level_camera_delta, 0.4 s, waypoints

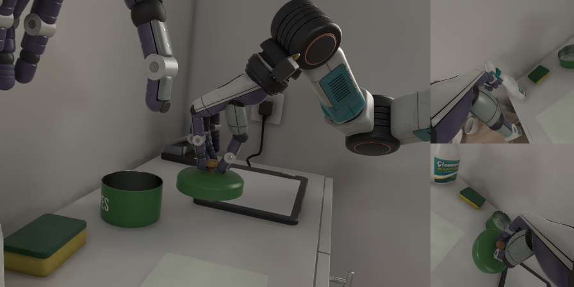R 12 166 560, 0 100 0, -96 0 29, 13, tips 16 31 122, 21 60 122, 3 57 124, -12 53 120, -27 55 107. L -90 34 281, 0 100 0, 96 0 -29, 93, tips 15 10 122, 21 -103 119, 4 -105 123, -13 -106 119, -28 -102 98. Camera 280, 3 24 97, 99 -11 0

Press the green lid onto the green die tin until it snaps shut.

R430480520500500500488t501516494i500492498m501494498r500500500l500500501 L500500500
